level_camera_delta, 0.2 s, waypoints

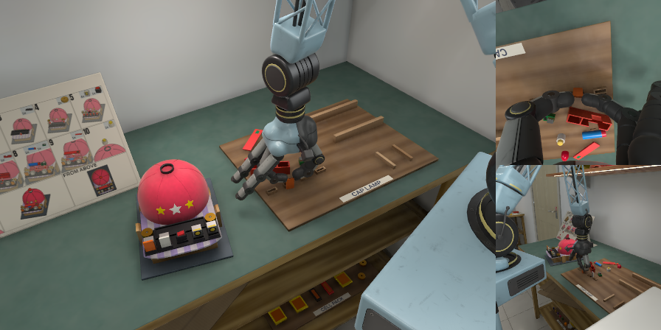R 60 615 678, 0 100 0, -97 0 -25, 11, tips 0 -19 158, 30 124 157, 0 16 160, -30 121 160. Camera 656, -4 64 77, 100 6 0

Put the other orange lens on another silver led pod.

R500490500500499500489t500503498i500496503m500494497r500499501
